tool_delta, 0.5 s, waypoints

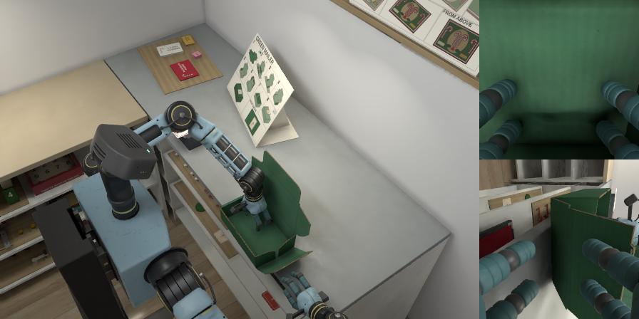R 127 1327 708, -48 36 80, -20 -93 31, 35, tips 18 -26 131, 19 25 131, -19 25 131, -19 -25 131. L 30 1375 993, 7 100 4, -51 0 86, 63, tips 18 40 131, 19 -40 131, -19 -40 131, -19 40 131. Base. Camera 1394, -2 73 68, 100 2 0

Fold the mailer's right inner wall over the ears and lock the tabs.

R497521534502500500501t500500500i500500500m500500500r500499500 L501501509500499500512t501504501i500492501m500500500r500500500 B500500500
